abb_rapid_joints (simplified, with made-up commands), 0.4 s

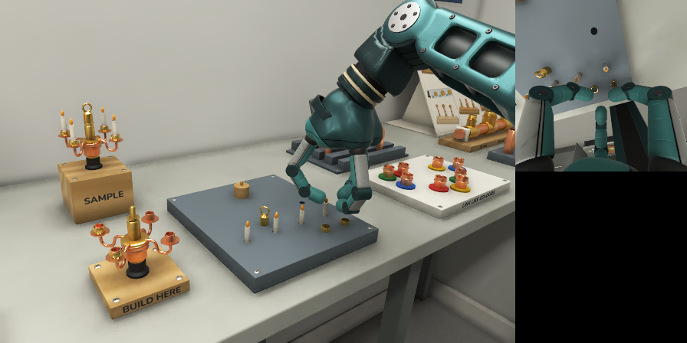R joints 26 -1 106 32 -80 128, 403 -95 47, 0 0 -100, -89 -45 0, 25, tips 0 -21 137, 18 10 136, -18 10 136. Torso joints 825. Camera 164 362 286, 60 -72 -36, -76 -65 4
MoveAbsJ [26.1,-1.2,106.0,31.5,-79.7,128.3], v10, fine, tool0;
g_MoveTo 25.0;
Set_thumb [0.0,-21.3,136.7];
Set_index [17.5,10.1,136.2];
Set_middle [-18.0,10.4,136.4];
Set_torso [824.7];

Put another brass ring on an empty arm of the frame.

MoveAbsJ [30.3,-1.1,105.3,32.0,-79.9,127.0], v80, fine, tool0;
g_MoveTo 25.1;
Set_thumb [0.0,-21.2,136.7];
Set_index [17.6,9.7,136.2];
Set_middle [-17.2,10.4,136.3];
